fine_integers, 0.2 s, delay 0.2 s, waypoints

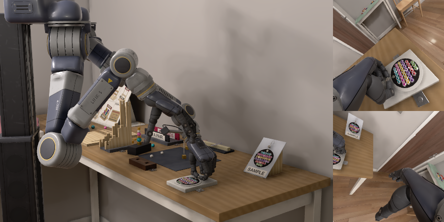R 348 -351 232, 0 0 -100, 100 0 0, 96, tips 15 -12 123, 21 106 124, 4 106 125, -13 107 122, -28 104 102. L 484 -58 11, 0 0 -100, -49 87 1, 2, tips 17 -34 107, 18 -58 108, 7 -44 74, -10 -40 66, -22 -39 59. Base. Camera 218 -1556 528, 10 98 -18, 99 -11 -2
34814,-35053,23204,-22196,-22190,5,9600,1497,-1203,12307,2111,10564,12424,395,10632,12533,-1254,10667,12163,-2815,10435,10223,48425,-5764,1057,7918,-30363,-84,197,1717,-3398,10704,1820,-5838,10831,654,-4352,7382,-980,-4029,6573,-2170,-3924,5907,0,0,0

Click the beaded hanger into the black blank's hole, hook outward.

34822,-34995,23217,-22208,-22199,11,9600,1492,-1200,12307,2112,10562,12425,393,10631,12533,-1256,10666,12164,-2816,10434,10224,48381,-5716,1038,7995,-30347,-63,313,1714,-3372,10585,1828,-5642,10716,654,-4353,7127,-980,-4028,6318,-2064,-3924,5751,-6,4,4
